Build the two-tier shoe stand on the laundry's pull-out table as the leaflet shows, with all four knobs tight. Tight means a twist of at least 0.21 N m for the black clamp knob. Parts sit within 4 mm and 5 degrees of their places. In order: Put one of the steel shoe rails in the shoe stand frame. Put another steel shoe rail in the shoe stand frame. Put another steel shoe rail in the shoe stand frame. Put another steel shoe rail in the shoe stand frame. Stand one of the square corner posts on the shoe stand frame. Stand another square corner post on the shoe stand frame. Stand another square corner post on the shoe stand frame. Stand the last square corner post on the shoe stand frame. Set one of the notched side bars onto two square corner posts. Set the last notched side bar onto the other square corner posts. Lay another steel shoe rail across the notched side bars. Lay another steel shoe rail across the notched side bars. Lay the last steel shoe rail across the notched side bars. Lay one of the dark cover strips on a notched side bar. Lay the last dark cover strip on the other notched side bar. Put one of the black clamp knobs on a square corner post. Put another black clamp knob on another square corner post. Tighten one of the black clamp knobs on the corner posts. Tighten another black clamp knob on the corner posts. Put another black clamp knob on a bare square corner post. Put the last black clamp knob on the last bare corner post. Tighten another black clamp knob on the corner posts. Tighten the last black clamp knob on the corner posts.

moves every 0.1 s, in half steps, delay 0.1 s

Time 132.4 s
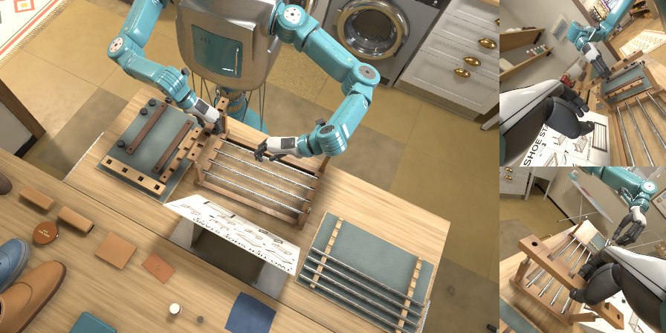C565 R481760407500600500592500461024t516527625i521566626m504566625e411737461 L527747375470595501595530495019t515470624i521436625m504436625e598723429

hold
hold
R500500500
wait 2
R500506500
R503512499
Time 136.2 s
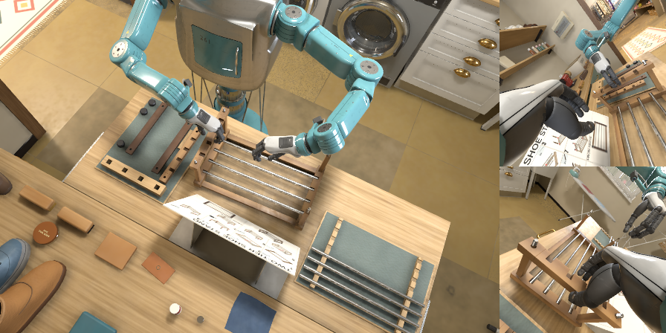C565 R481770407500600501592500461037t515521625i521573626m504573626e410742463 L524747375471596500596529501023t515472624i521434625m504434625e599718430

R444466517497512497500 L440500529500462496500e515488516
R418464525496518494500 L432498532499462497500e506488507
R403460530496522492500 L430498532501464498500
R399458530496524494500 L441498527503462499500
R399458530496524494500 L454500521503462497500
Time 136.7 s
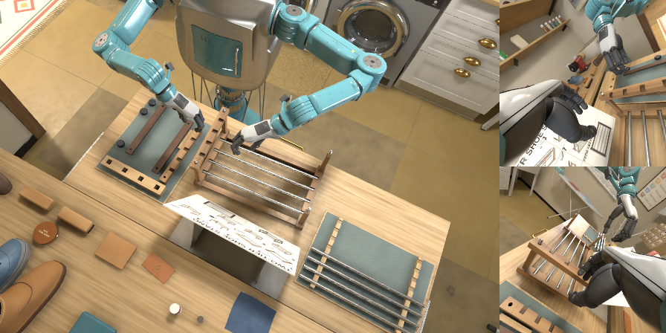C565 R463759412505600497586494449037t515521625i521573626m504573626e396741470 L508747383476597492591525532036t515479624i521428625m504428625e601716433

R400456533496524494500 L459500519503460497500
R398456532498524493500 L454500519503460497500
R399458530498522493500 L449498521503460499500
R399462530496522494500e440484574 L445498522503460499500
R398470532496524494500 L444498524503460499500
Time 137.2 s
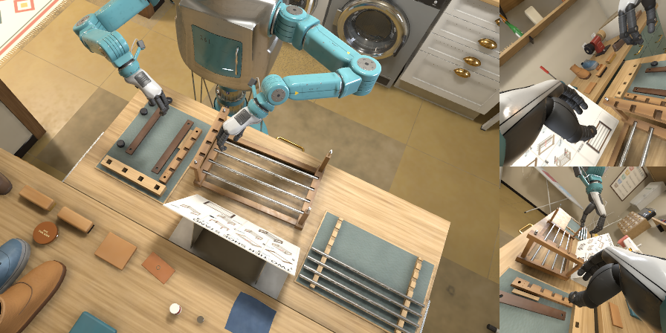C565 R434747421510599491571486431037t515521625i521573626m504573626e374739491 L495747389483598487573521565036t515479624i521428625m504428625e592711425

R394478533496524494500 L444498524503460497500
R391490534493524495500 L442498523503460497500e413468454
R391498534493524497500 L442500523503462499500
R392504536494524498500 L443500526503462499500
R393506534495522496500 L446502525505460498500
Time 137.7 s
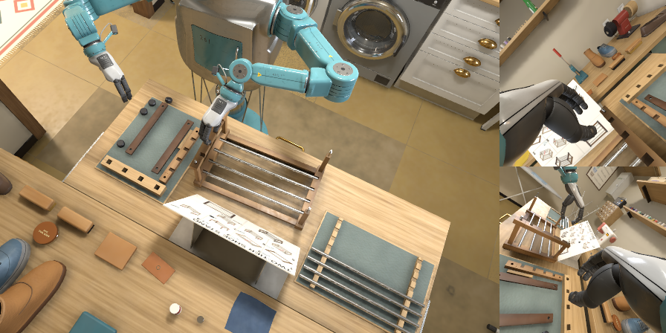C565 R406745430511598482553479418037t515521625i521573626m504573626e363737515 L480747395490598485546518587036t515479624i521428625m504428625e570705414

R393508534493524495500 L447506523505460498500
R391508534493524497500 L450514520503462497500
R394508533493524497500 L454520519503462497500e400492492
R401506531493522497500 L461526518503462497500e404498498
R417506527494518498500 L467532513504462500500e415508504
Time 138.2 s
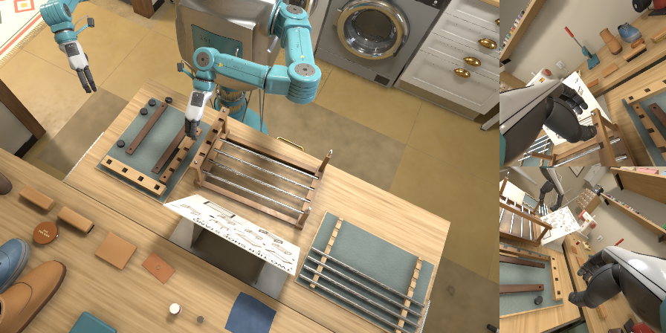C565 R378746439510596474534472410037t515521625i521573626m504573626e361731539 L468751400498599486513514598036t515479624i521428625m504428625e543702411

R440504518496512499500 L470538512504462501500e427502507
R469502510498508499500 L475544510504462501500e429492512
L480548507503462503500e432492515
L483554506503460503500e442510512
L483556506504460501500e443530510
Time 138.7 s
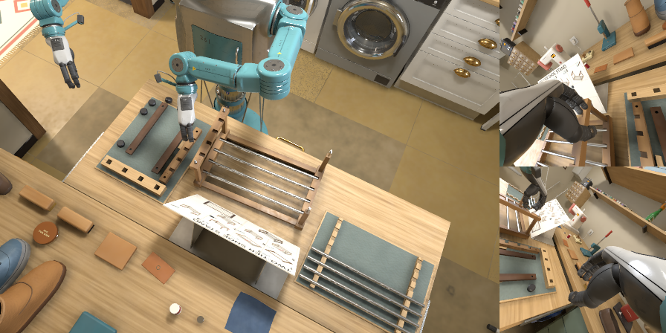C565 R370747441509595471528470409037t515521625i521573626m504573626e361728545 L462761403500599489481511598036t515479624i521428625m504428625e528702413

L483558506506462502500e447540510
L483558506503462503500
R500500500 L485556507503462503500
L485558507504462501500
L483558506504462501500
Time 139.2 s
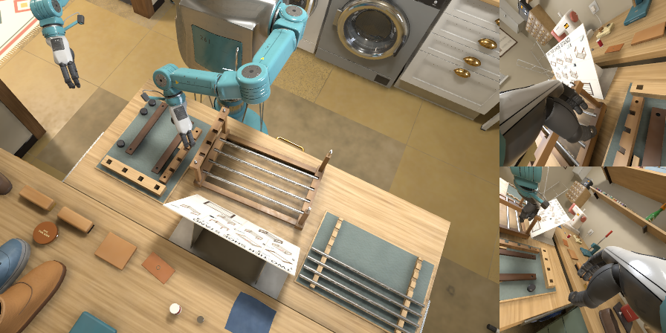C565 R370747441509595471528470409037t515521625i521573626m504573626e361728544 L458778405502600494445506583036t515479624i521428625m504428625e512715417

L483558506504462501500e463566520
L485556507505462504500e469574520
L485558507503462503500
L485556507503464503500
L485552507504466501500
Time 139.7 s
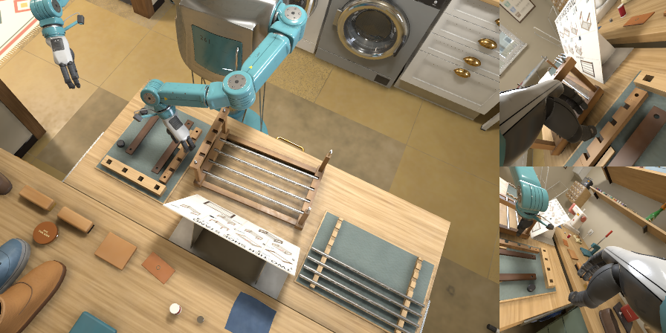C565 R370747441509595471528470409037t515521625i521573626m504573626e361728544 L453793407501600498420502560036t515479624i521428625m504428625e502730423

L488540504504474501500
L492530504501482503500
L496524500499490502500
L497522501
L500516500
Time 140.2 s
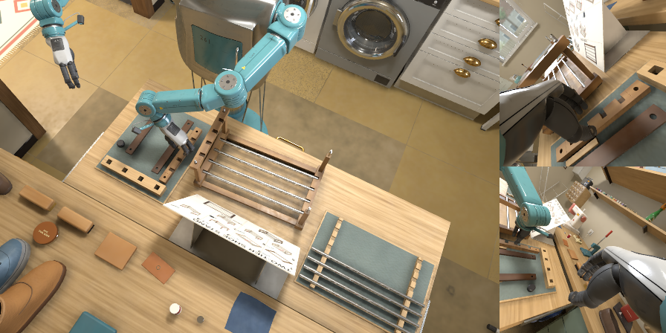C565 R370747441509595471528470409037t515521625i521573626m504573626e361728544 L451801407500600500412500547036t515479624i521428625m504428625e497736428

hold
hold
L500500500
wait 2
L500520500
L498540499e496532516
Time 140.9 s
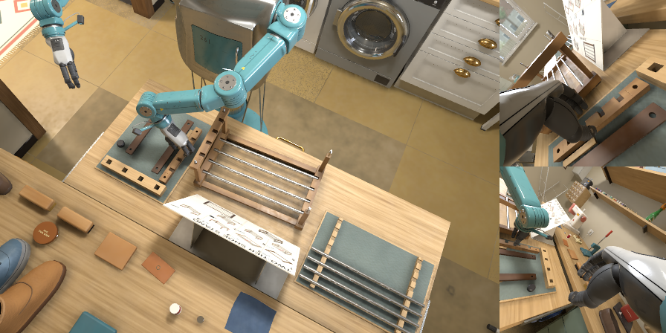C565 R370747441509595471528470409037t515521625i521573626m504573626e361728544 L451803407500600500412500547036t515479624i521428625m504428625e497738429

L498544499e496538518
L500536500t501497500i500502500m500503500e497528514
L500520500t501495500i500504500m500505500
Li500504500m500505500
Lt500496500i500504500m500505500
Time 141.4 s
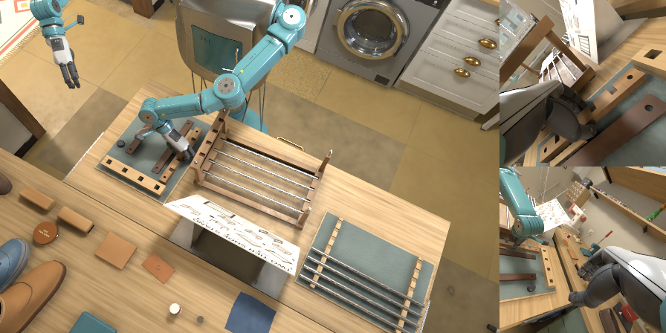C565 R370747441509595471528470409037t515521625i521573626m504573626e361729544 L451811407500600500412500547031t515476624i521430625m504431625e496744432

Lt500497500i500504500m500502500
Lt500500501i500504500m500500499
Lt500499500i501500500m500502499
Lt500495499i500502499m500503499
Lt500494498
L500498500t500494499i499503500m500504500
L500490500i500503500
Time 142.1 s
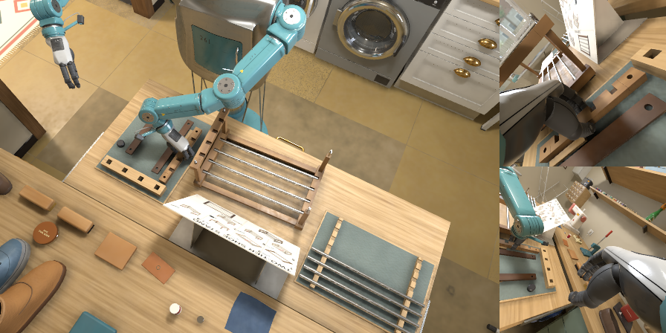C565 R370747441509595471528470409037t515521625i521573626m504573626e361728544 L451811407500600500412500547025t515473624i521433625m504434625e496743432

L500476500
L500470500i500503499m500503499
L500468500
L500460500
L500440500
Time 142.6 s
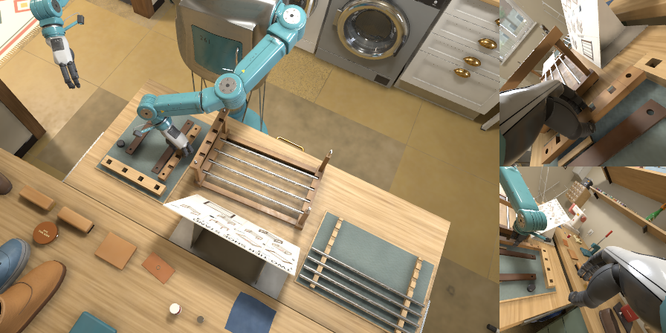C565 R370747441509595471528470409037t515521625i521573626m504573626e361728544 L451804407500600500412500547025t515474625i521434625m504434626e498740429

L500418500e508448479
L501400498e504418478
L500390500e502400484
L500386500e501396492
L510388497e511400493
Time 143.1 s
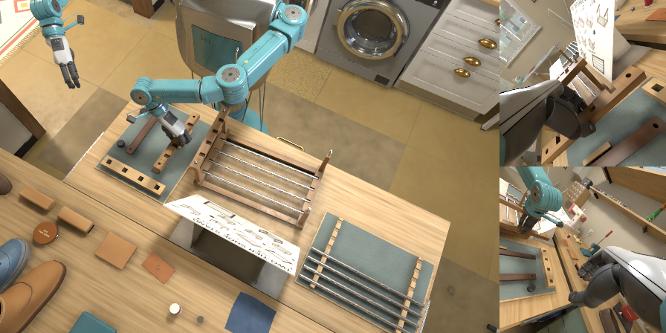C565 R370747441509595471528470409037t515521625i521573626m504573626e361728544 L451781407500600499412500547025t515474625i521434625m504434626e499725425

L526396493502502501500e528406487
L537418488502512501500e541424481
L537452488501526498500e546446481
L534478489501534498500e551450485
L537490488500538500500e556444487
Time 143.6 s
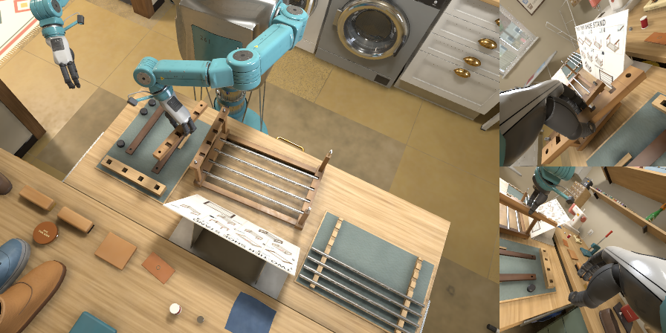C565 R370747441509595471528470409037t515521625i521573626m504573626e361728545 L459760405500600500420500560025t515474625i521434625m504434626e509701421

L544494486500538500500e563448487
L551496483501540498500e570462484
L554498482501540498500
L553500484502538501500
L553498484502538501500
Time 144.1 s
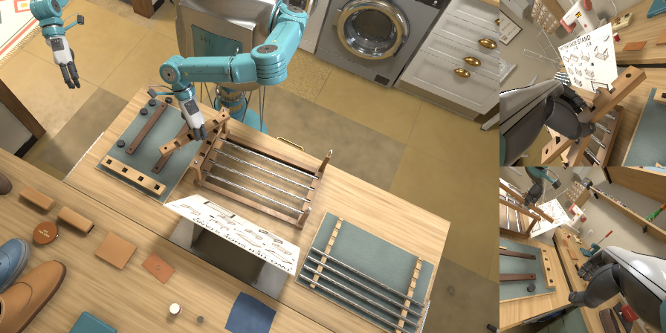C565 R370747441509595471528470409037t515521625i521573626m504573626e361728544 L472760401500600500447500585025t515474625i521434625m504434626e528692416

L554498482500538500500
L554500482500538500500
L553500484501538498500
L556500483501538498500
L554498482500538500500
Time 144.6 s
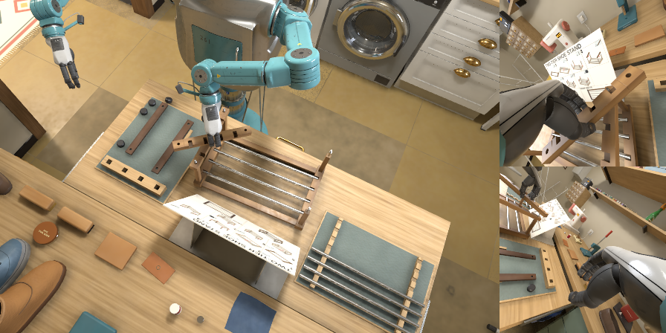C565 R370747441509595471528470409037t515521625i521573626m504573626e361728545 L486760396500600500479500598025t515474625i521434625m504434626e551692414

L554498482500538500500
L555500484500538500500
L556500483500540500500
L554498482500540500500
L542498486500530500500
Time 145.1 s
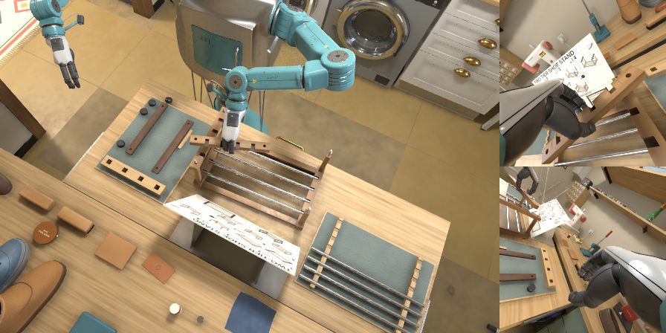C565 R370747441509595471528470409037t515521625i521573626m504573626e361728545 L500759392500600500515500599024t515474625i521434625m504434626e576697419

L521500495500514500500
hold
hold
hold
L522500491500516500500
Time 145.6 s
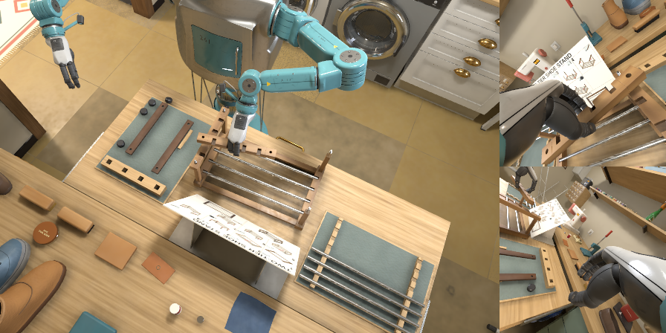C565 R370747441509595471528470409037t515521625i521573626m504573626e361728544 L503760391500600500521500598025t515474625i521434625m504434626e581698421

L544500485500532500500
L556500483500538500500
L555500484500540500500
L551498483500540500500
L551498483500538500500
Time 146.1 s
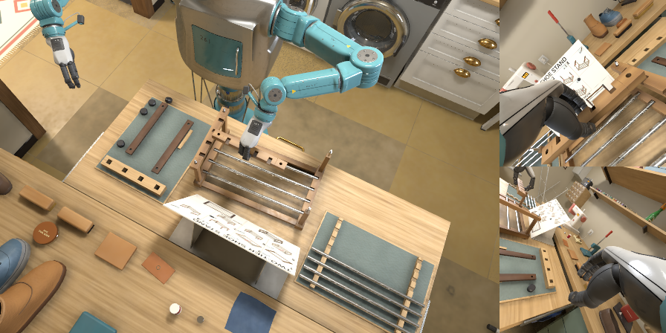C565 R370747441509595471528470409037t515521625i521573626m504573626e361728544 L514760387500600500549500587025t515474625i521434625m504434626e595705429

L551500485500538500500
L551500485500540500500
L554500482500540500500t501494498
L558500481500540500500
L560500482500540500500
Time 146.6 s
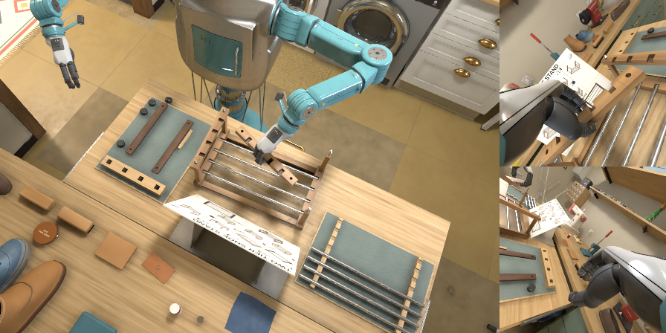C565 R370747441509595471528470409037t515521625i521573626m504573626e361728545 L528760383499600500576500565024t516473624i521434625m504434626e606712438

L558500481500540500500
L556500483499540497500
L554498482499540497500
L553500484500540500500
L553500484500540500500
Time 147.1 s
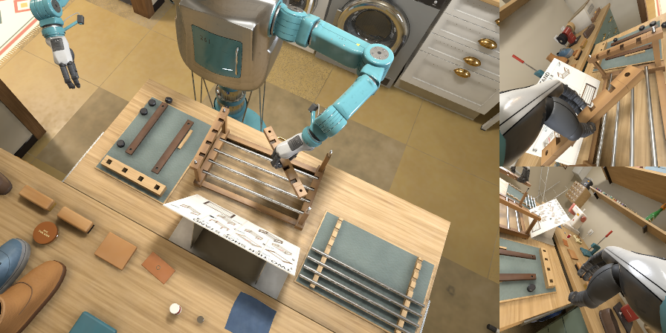C565 R370747441509595471528470409037t515521625i521573626m504573626e361728544 L543759378499600500594500535024t516473624i521434625m504434626e608715442

L554500482501540498500e485488484
L554500482501538498500e481486478
L553498484498538499500e479486475
L553500484498540499500
L554500482500540500500
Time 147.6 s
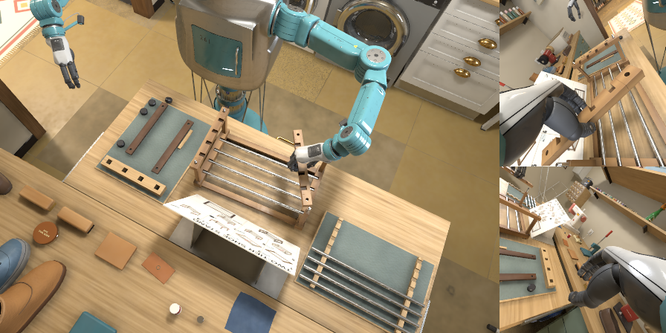C565 R370747441509595471528470409037t515521625i521573626m504573626e361728545 L559759373499600500600501496024t516473624i521434625m504434626e604712436

L554500482501540498500
L551500483499538497500
L549500484499534497500
L539500487501528498500
L527502491501520498500
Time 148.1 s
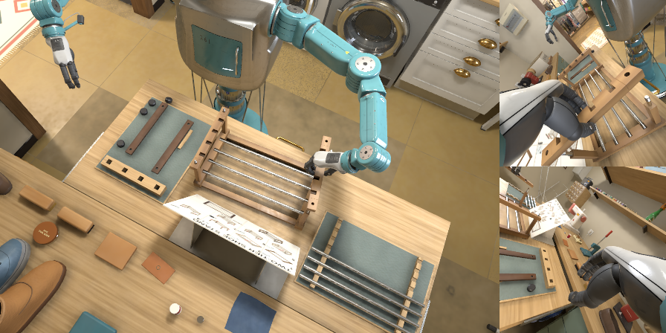C565 R370747441509595471528470409037t515521625i521573626m504573626e361728545 L571759369499600500594501467024t516473624i521434625m504434626e596711428

L512512496501510498500t499494499
L504520500
L500516500
L500506500499500497500
hold
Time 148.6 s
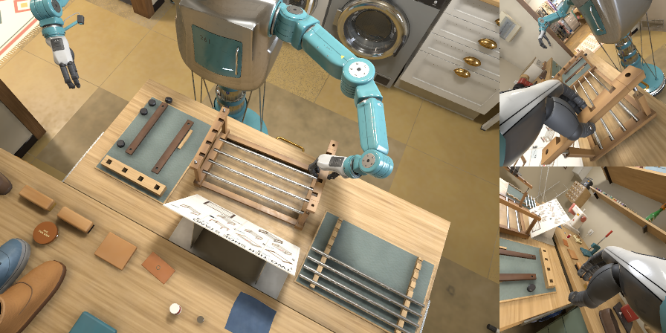C565 R370747441509595471528470409037t515521625i521573626m504573626e361728545 L573762368499600500592501461024t515473624i521434625m504434626e591712424

hold
L501504498498504506500
L501512498496506509500
L501520498497504507500
L500522500
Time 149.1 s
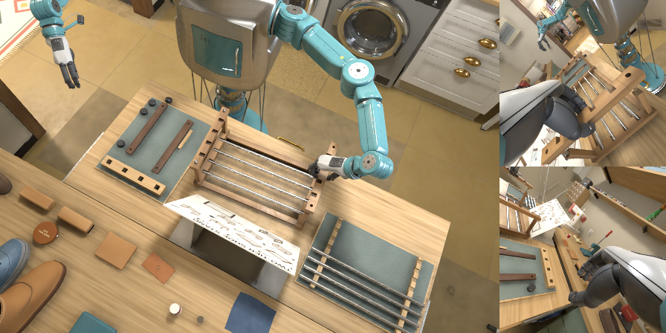C565 R370747441509595471528470409037t515521625i521573626m504573626e361728545 L573764368496600499591503458024t515473624i521434625m504434626e591713424

L500516500
hold
hold
hold
L499492502
L499484502
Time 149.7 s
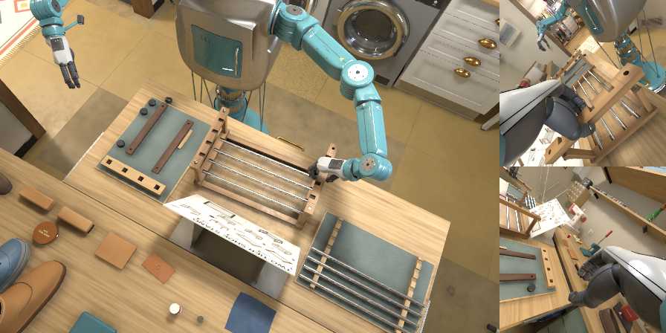C565 R370747441509595471528470409037t515521625i521573626m504573626e361728545 L573767368496600498591503458024t515473624i521434625m504434626e591715424

L500478500498500499500
L498478499e502486501
L498486499e498488499
L500494500
hold
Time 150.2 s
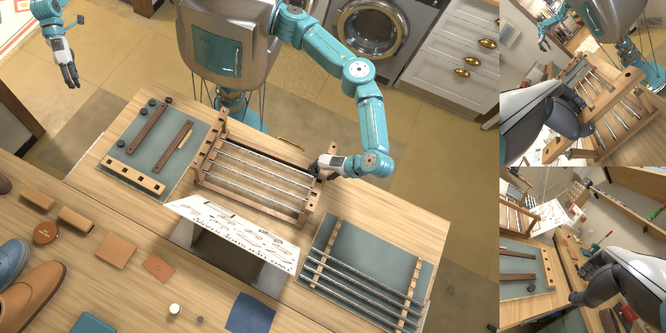C565 R370747441509595471528470409037t515521625i521573626m504573626e361729544 L573762368496600497591503458024t515473624i521434625m504434626e592712424

hold
hold
L499504502499500502500
L501510503499498504500
L502518501
L502522501
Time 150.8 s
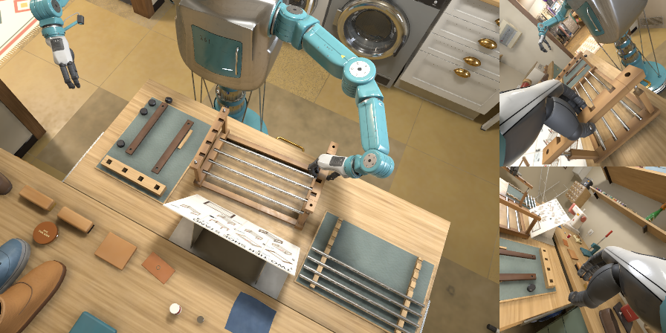C565 R370747441509595471528470409037t515521625i521573626m504573626e361728544 L573764368495600497591504458024t515473624i521434625m504434626e593713425

L500516500
L500506500
hold
hold
L500514500
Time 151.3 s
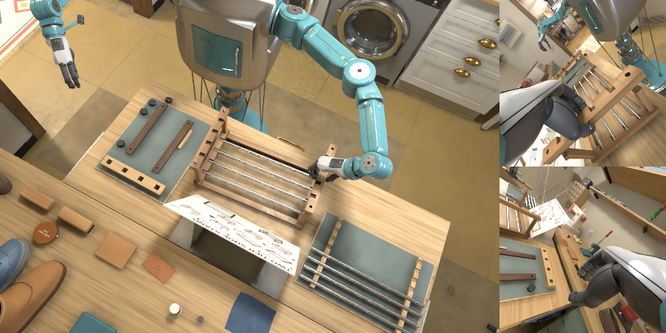C565 R370747441509595471528470409037t515521625i521573626m504573626e361728544 L573767368494600497591504459024t515473624i521434625m504434626e593714425

L500528500498502499500
L503534499
L503532499t500496499i500502500
L500520500t500499500i500501500m500501500
Lt500501500i500499500m500499500
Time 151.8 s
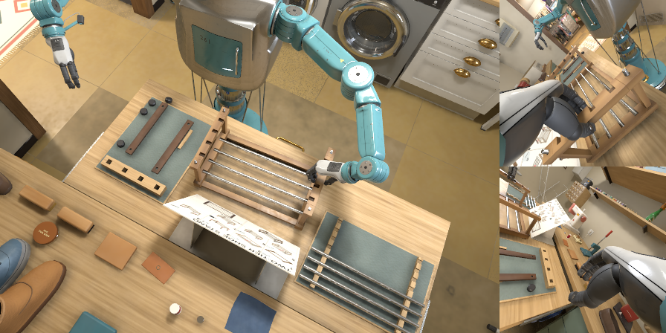C565 R370747441509595471528470409037t515521625i521573626m504573626e361728544 L573774368494600496591503458025t515474624i521434625m504434626e593717425

Lt500501500m500498500
Lt500502500i500498500m500498500
Lt500502500i500497500m500497500
Lt500504500i500496500m500496500
Lt500502500m500495499
Li500498500m500497499
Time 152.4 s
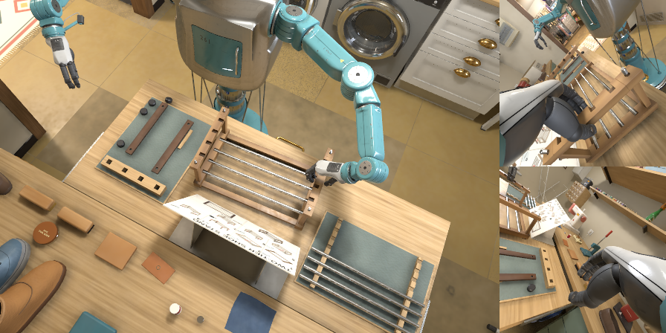C565 R370747441509595471528470409037t515521625i521573626m504573626e361728544 L573774368494600496591503458033t515478624i521429625m504429626e593717425

L500488500t500501500
L500466500
L500456500
L500460500
L500468500
